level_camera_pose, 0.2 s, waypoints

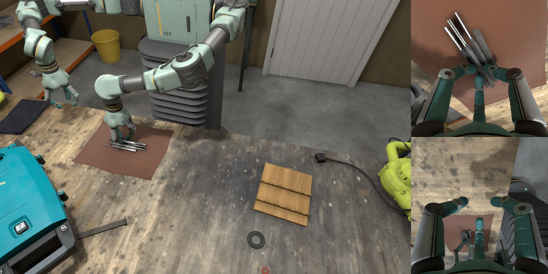R -549 675 795, 0 100 0, 71 0 71, 48, tips 0 -32 147, 28 16 146, -28 16 146. L -318 757 675, -2 100 -7, -25 -7 -97, 14, tips 0 16 146, 13 -8 146, -13 -8 146. Base. Camera 787, 1 74 67, 100 -1 0
R363669449500600500571500571048t500500500i500500500m500500500 L420689419498600493475493403014t500500500i500500500m500500500 B500500500

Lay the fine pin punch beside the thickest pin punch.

R363669449500600500571500571052t500497500i503501501m497501501 L421689419498600493477493403019t500502500i502499500m498499501
